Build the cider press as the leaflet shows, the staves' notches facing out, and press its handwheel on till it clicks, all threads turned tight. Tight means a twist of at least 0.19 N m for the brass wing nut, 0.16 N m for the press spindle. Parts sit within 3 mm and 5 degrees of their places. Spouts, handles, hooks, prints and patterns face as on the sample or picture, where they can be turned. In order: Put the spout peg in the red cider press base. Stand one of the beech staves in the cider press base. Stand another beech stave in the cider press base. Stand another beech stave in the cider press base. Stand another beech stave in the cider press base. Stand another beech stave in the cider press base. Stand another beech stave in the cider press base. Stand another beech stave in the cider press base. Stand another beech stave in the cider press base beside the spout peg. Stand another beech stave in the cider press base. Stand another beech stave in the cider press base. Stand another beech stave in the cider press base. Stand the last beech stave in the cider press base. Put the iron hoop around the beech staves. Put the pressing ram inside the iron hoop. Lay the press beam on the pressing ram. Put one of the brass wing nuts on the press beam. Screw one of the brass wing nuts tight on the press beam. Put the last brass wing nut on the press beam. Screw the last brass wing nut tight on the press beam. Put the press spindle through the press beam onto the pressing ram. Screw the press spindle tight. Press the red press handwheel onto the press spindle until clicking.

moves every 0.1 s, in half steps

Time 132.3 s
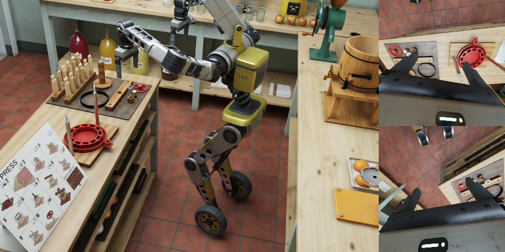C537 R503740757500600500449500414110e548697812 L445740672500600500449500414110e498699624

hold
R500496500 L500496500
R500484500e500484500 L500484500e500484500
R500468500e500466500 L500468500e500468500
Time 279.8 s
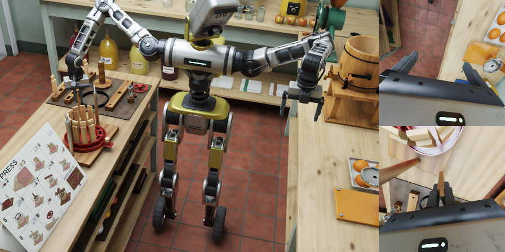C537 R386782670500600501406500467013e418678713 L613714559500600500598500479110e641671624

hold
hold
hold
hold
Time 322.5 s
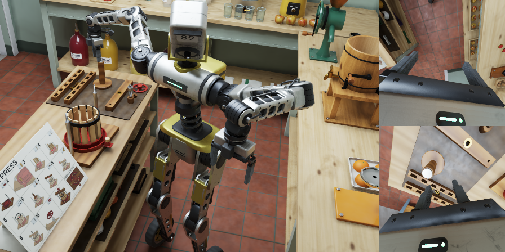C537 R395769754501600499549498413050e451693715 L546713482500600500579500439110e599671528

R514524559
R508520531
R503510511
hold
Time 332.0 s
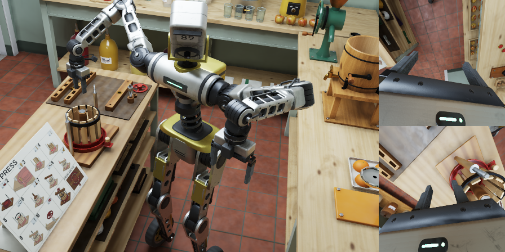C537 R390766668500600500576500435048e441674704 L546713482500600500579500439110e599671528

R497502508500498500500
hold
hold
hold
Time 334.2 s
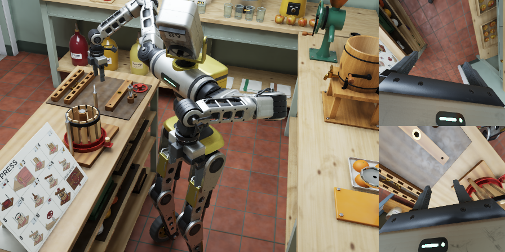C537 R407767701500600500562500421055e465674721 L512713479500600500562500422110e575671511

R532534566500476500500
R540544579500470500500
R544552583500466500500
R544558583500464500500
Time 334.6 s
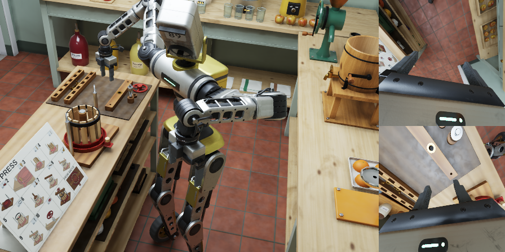C537 R413775715500600500574500433055e472677723 L512713479500600500562500422110e575671511

R541562581500464500500
R537568574500464500500
R534574568500464500500
R527580555503466500500
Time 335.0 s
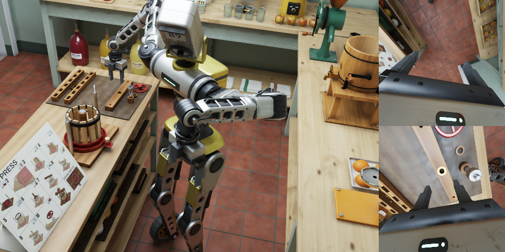C537 R422789731500600499589500455055e474686726 L512713479500600500562500422110e575671511

R520578540503472500500
R511560523500480500500
R504538510500488500500
R501518501
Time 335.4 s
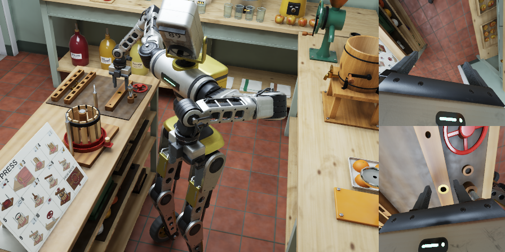C537 R426804739500600499596500473055e472695728 L512713479500600500562500422110e575671511

R500506500
hold
hold
R499506499500498500500
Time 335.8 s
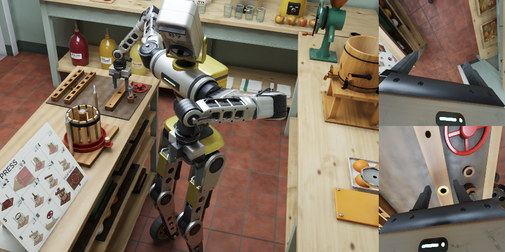C537 R426805739500600500596500473055e471695728 L512713479500600500562500422110e575671511

R496516499
R496528499
R500536500
R500532500
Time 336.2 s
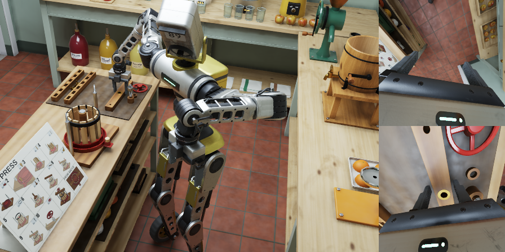C537 R426812739500600500597500474055e468699729 L512713479500600500562500422110e575671511

R500522500
R500510500
R500504500
hold
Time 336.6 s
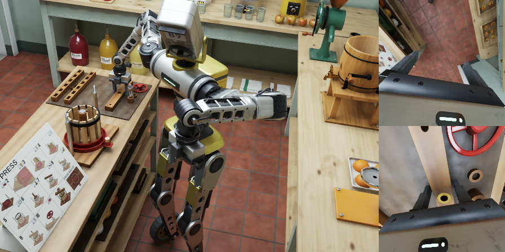C537 R425814739500600500597500474055e467701729 L512713479500600500562500422110e575671511

R500500500500500500460
R500500500500500500460
R500500500500500500460
R500498500500500500490
R500492500500500500490
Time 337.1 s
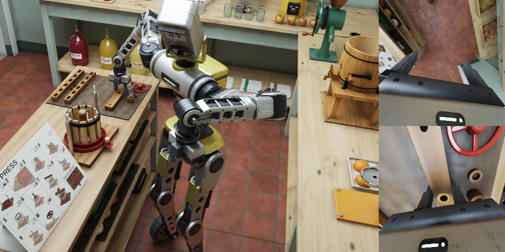C537 R425814739500600500597500474041e467701729 L512713479500600500562500422110e575671511

R500478500500502500490
R497452497500508500500
R492422492500514500500
R483402486500518500500
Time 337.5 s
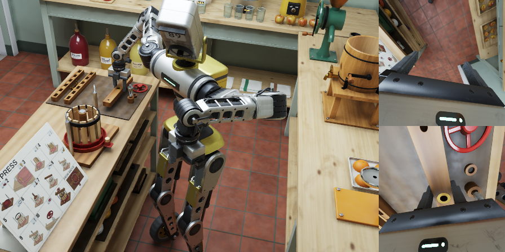C537 R424804738500600500595500469041e470694728 L512713479500600500562500422110e575671511

R476394479500520500500e527446487
R467396473500522500500e523452486
R463398469500522500500
R459402467499522501500
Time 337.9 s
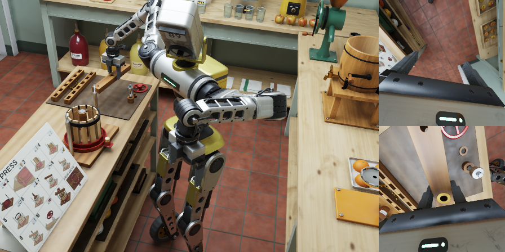C537 R419784734500600501590500456041e475683725 L512713479500600500562500422110e575671511

R458410466499520501500
R463428469500516500500
R475452477499510499500
R484474487497506500500
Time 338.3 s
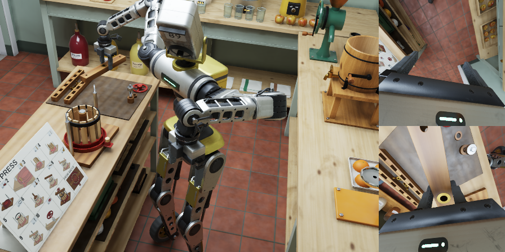C537 R411766726501600501583500444041e474677722 L512713479500600500562500422110e575671511

R493490496499502501500
hold
R500498500
hold
B500500503
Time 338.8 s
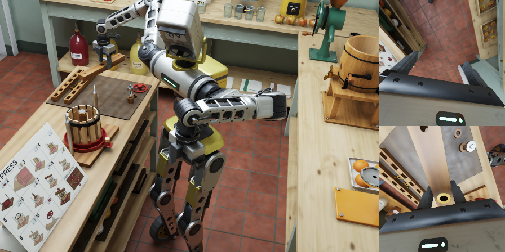C537 R410765726500600500582500443041e474676722 L512713479500600500562500422110e575671511

B500500513
B500500527
R499498499 B500500541
L503500500 B500500552
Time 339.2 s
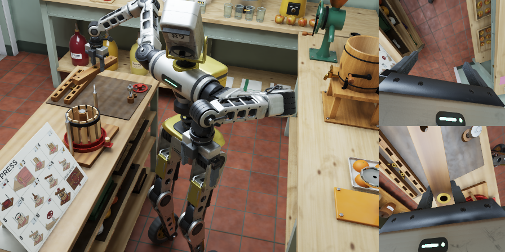C537 R402765718500600500586500449041e466677719 L522713479500600500568500426110e582671516

R500498497 L503500500 B500500561
R500498497 L503500500 B500500569
B500500573
B500500575
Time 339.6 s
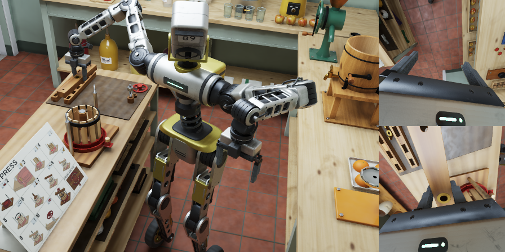C537 R383765689500600500595500470041e447677706 L554713484500600500583500444110e602672531

R500500500 B500500573
B500500569
R500498500 B500500562
B500500553
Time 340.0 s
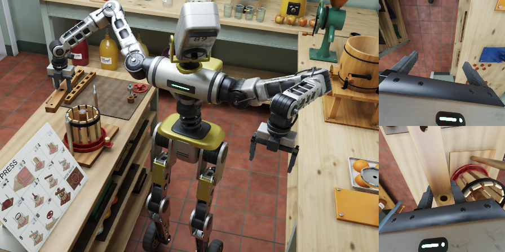C537 R371765660500600500599500490041e430677690 L580713494500600500592500461110e618672550

B500500542
R501498501 B500500529
R500498503 L499500499 B500500515
R501498504 L497500497 B497500505
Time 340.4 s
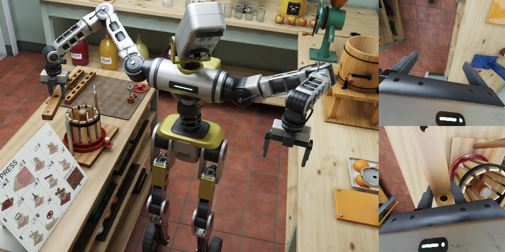C537 R369765649500600500600500497041e424676681 L589713498500600500595500468110e624672560

R500500503 B488500504
L500500503 B476500508
B464500513
B454499517
